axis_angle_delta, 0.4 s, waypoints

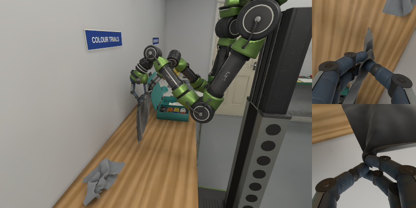R 528 -115 1197, 65 15 -75, 2 98 21, 0, tips 0 -1 142, 12 10 144, -12 1 145. L 531 124 1196, 0 -1 -100, 99 17 0, 0, tips 0 6 146, 12 -3 146, -12 -5 148. Base. Camera 290 879 1494, 19 -90 -38, -98 -20 0

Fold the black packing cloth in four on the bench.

right position: 1.5 -0.5 -0.8; rotation: -0.42 0.91 0.02 3.0; thumb: 0.0 1.3 -0.8; index: 0.0 -0.9 -0.4; middle: 0.0 -1.4 -0.7
left position: 1.5 0.5 -0.8; rotation: -0.94 -0.04 0.34 0.9; gripper: 0.1; thumb: 0.0 -2.4 -1.4; index: 0.0 1.6 -0.9; middle: 0.0 2.2 -1.1
base: 0.0 0.0 0.0
